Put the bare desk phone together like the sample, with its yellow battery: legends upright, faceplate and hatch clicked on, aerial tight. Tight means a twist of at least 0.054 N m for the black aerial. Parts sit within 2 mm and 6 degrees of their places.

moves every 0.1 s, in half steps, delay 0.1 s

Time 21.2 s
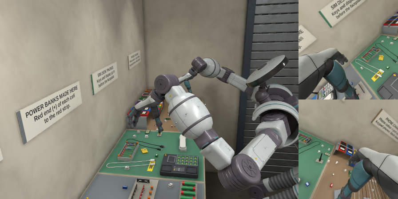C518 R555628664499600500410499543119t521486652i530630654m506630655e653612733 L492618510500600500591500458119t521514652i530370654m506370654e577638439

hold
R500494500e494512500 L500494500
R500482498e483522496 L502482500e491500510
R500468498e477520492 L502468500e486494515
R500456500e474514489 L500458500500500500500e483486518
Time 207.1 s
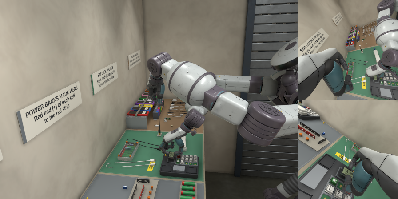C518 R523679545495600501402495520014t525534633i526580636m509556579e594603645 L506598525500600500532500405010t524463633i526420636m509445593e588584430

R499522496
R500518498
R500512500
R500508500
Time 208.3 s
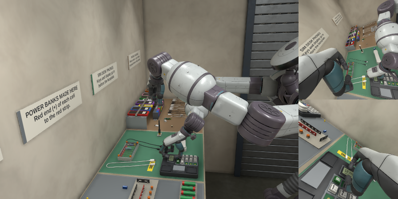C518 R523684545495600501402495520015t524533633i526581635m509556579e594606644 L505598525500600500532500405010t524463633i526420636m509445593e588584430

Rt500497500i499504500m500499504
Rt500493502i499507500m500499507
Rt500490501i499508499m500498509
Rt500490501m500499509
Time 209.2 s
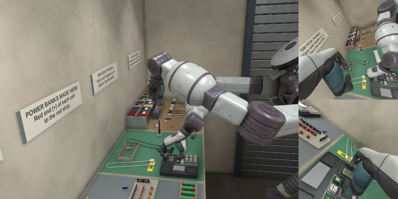C518 R523684545496600501402496520030t524522633i525590635m509554592e594606644 L506598525500600500532500405010t524463633i526420636m509445593e588584430

R500478500e500480500
R500460500t500502500e501474502
R500454500t500504501e501474502
R500470500
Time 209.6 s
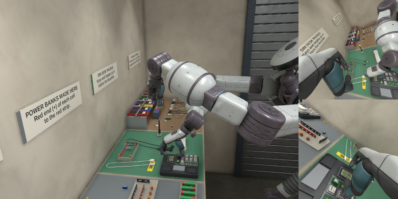C518 R523679545496600501402495520030t524522632i525590635m509554592e594603644 L505598525500600500532500405010t524463633i526420636m509445593e588584430

R500490500
hold
hold
R512500528500504500500t500502500i500499501
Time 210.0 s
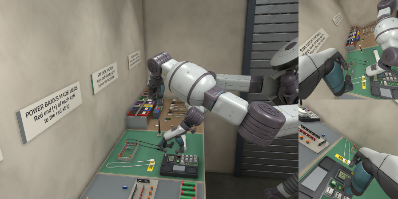C518 R523675545495600501402495520026t524525633i525590635m509554592e594600644 L505598525500600500532500405010t524463633i526420636m509445593e588584430

R522498559500510500500t500505500i500495501
R533496593500516500500t500509500i501492500e532494572
R540494613499520498500t500510500i501495500e541486582
R542494620499522498500i501495500e551488593
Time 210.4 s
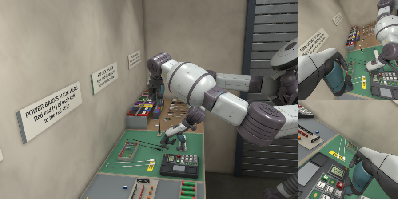C518 R528675556495600501404495526020t524530634i525586636m509554592e598600654 L505598525500600500532500405010t524463633i526420636m509445593e588584430

R544496620499522496500t500497500i500499500e555492588
R544500620501522496500t500496499i500497499m500500499e559496587
R542498622501524496500t500496500i500498500m500500501e562496581
R542500622501524496500t500503500i500497500e567498580
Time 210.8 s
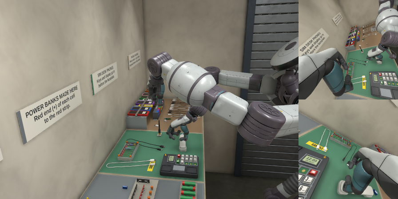C518 R539674585497600501410497544015t524532633i526582635m509554592e614599678 L505598525500600500532500405010t524463633i526420636m509445593e588584430

R542502622501522496500e573498580
R544512622501522496500t500505500e574504574
R541516617500522498500t500500499i500498499m500500499e576506568
R538530604500520498500t500502499i500496499m500500497e571514561
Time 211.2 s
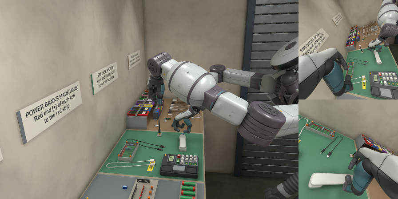C518 R547675609498600501418498557011t524535633i526579635m509554593e627599691 L505597525500600500532500405010t524463633i526420636m509445593e588584430

R530532586500516498500t500501500i500501500m499500500e559514545
R524534562500512498500t500501500i500499500e542516531
R515524541500508498500i500502501e530510522
R507514520
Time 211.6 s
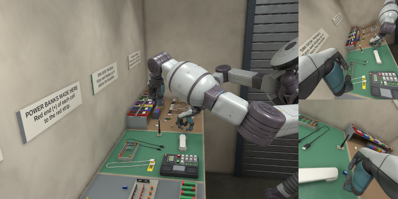C518 R555681628499600500425499566009t524537633i526578635m508554593e640602702 L506598525500600500532500405010t524463633i526420636m509445593e588584430

hold
hold
hold
R480514499
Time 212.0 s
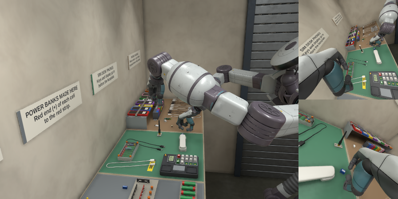C518 R556683630500600500426500568009t524537633i526579635m508554593e642603703 L505598525500600500532500405010t524463633i526420636m509445593e588584430

R463530499500502500500
R472534497
R490528500
R500520500
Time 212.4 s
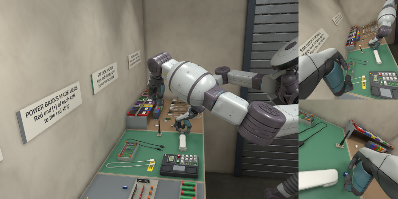C518 R550688630500600500427500568009t524537633i526579635m508554593e638606700 L505598525500600500532500405010t524463633i526420636m509445593e588584430

R502512500e498498500
Re498494500
hold
hold
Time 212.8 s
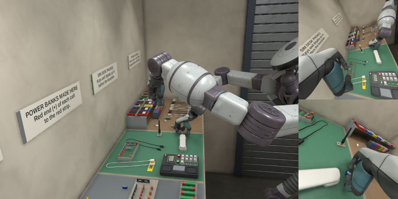C518 R550691630500600500427500568009t524537633i526579635m508554593e637606700 L506598525500600500532500405010t524463633i526420636m509445593e588584430

hold
Rt500502501i500498500
Rt500505500i500495500
hold
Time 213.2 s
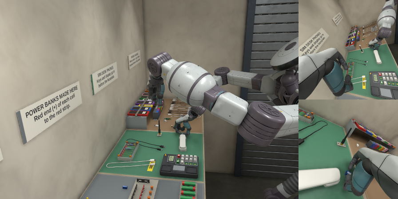C518 R550691630500600500427500568007t524538633i526577636m508554593e637606700 L506598525500600500532500405010t524463633i526420636m509445593e588584430

Rt500504500i500495500
Rt500503500i501495500
Ri501495500
Rt500503500i501495500
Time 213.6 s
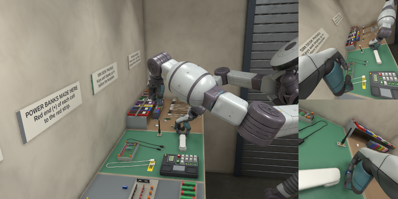C518 R550691630500600500427500568000t524542633i527572636m508554593e637606700 L505598525500600500532500405010t524463633i526420636m509445593e588584430

Rt500499499i500499499
Rt500502499i500497498m501500498
R500502500t501503498i501496497m501499496
hold
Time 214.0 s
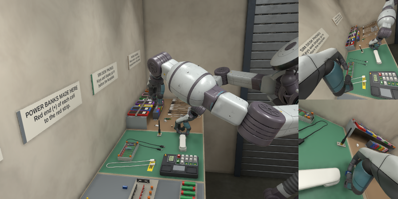C518 R550691630500600500427500568000t524542633i527571636m509554591e637606700 L505598525500600500532500405010t524463633i526420636m509445593e588584430

Rt501505498m500500496
Ri500496498m500500496
Rm500500496
Rm500500496
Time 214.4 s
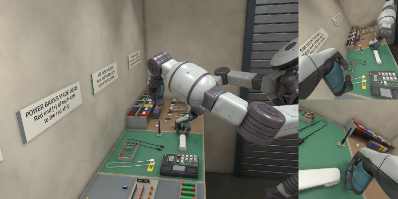C518 R550691630500600500427500568000t524542633i527571636m509554587e637606700 L506598525500600500532500405010t524463633i526420636m509445593e588584430

R500498500
R500488500m500500496
R499476498
R496460483500498500500m500500497
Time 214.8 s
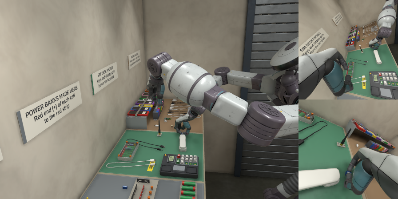C518 R550689630500600500427500568000t524542633i527571636m509553582e638605700 L505598525500600500532500405010t524463633i526420636m509445593e588584430

R493448463500494500500m500501498
R487442429500488500500e459470467
R480446398500484500500e437468447
R476464379500482500500m500502498e426480434
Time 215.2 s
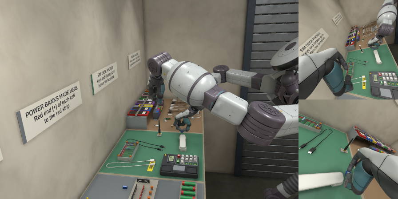C518 R548678619500600500423500563000t524542633i527571636m509554580e633602697 L506598525500600500532500405010t524463633i526420636m509445593e588584430

R474486372500482500500e422492425
R474496372500482500500e422498417
R476496372500482500500e428500418
R476496372498480500500e433502413
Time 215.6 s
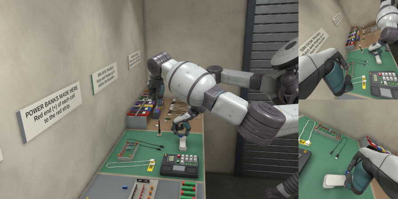C518 R542675591500600501415500552001t524542633i527571636m509556578e616599681 L505598525500600500532500405010t524463633i526420636m509445593e588583430

R476496371498480501500e438504410
R476494371500482502500e441500405
R479504375500482500500e447508406
R478510388498482501500e459508418
